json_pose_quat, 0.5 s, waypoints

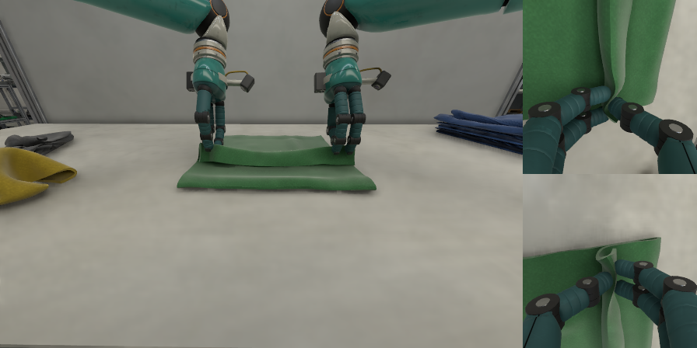R 520 -144 844, -40 -1 -92, -92 4 40, 0, tips 0 -6 142, 12 12 145, -12 11 145. L 530 98 845, -41 1 -91, -91 1 41, 0, tips 0 6 143, 12 -7 145, -12 -7 145. Base. Head 0 25. Camera 188 0 943, 91 0 -42, 0 -100 0
{"right": {"position": [0.520, -0.144, 0.844], "rotation": [0.152, 0.679, -0.706, -0.137], "gripper": 0.000, "thumb": [0.000, -0.006, 0.142], "index": [0.012, 0.012, 0.145], "middle": [-0.012, 0.011, 0.145]}, "left": {"position": [0.530, 0.098, 0.845], "rotation": [0.147, 0.687, -0.696, -0.150], "gripper": 0.000, "thumb": [0.000, 0.006, 0.143], "index": [0.012, -0.007, 0.145], "middle": [-0.012, -0.007, 0.145]}, "base": [0.000, 0.000, 0.000], "head": [0.001, 0.435]}

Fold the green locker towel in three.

{"right": {"position": [0.522, -0.144, 0.846], "rotation": [0.148, 0.679, -0.706, -0.134], "gripper": 0.023, "thumb": [0.000, -0.020, 0.146], "index": [0.012, 0.019, 0.147], "middle": [-0.012, 0.020, 0.146]}, "left": {"position": [0.531, 0.098, 0.847], "rotation": [0.140, 0.688, -0.698, -0.144], "gripper": 0.021, "thumb": [0.000, 0.019, 0.145], "index": [0.012, -0.018, 0.146], "middle": [-0.012, -0.018, 0.146]}, "head": [0.001, 0.434]}
